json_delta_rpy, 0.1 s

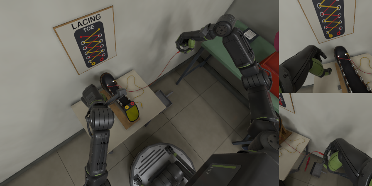R 538 -368 261, -9 26 -96, 99 -4 -10, 0, tips 17 38 106, 19 51 107, 6 43 68, -10 41 60, -22 41 54. L 590 83 211, 23 -32 -92, -97 -16 -18, 24, tips 15 -19 125, 15 -73 125, 6 -44 74, -10 -40 66, -21 -39 59. Base. Camera 314 154 800, 27 -34 -90, -62 -78 11

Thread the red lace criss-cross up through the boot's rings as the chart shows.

{"right": {"position": {"x": 6.5, "y": 22.2, "z": -5.9}, "rotation": {"roll": -1.0, "pitch": 0.4, "yaw": 1.6}}, "left": {"grip": 0.12, "thumb": {"thumb_x": 0.0, "thumb_y": -3.3, "thumb_z": 0.0}, "index": {"index_x": 0.0, "index_y": 2.9, "index_z": 0.0}}}
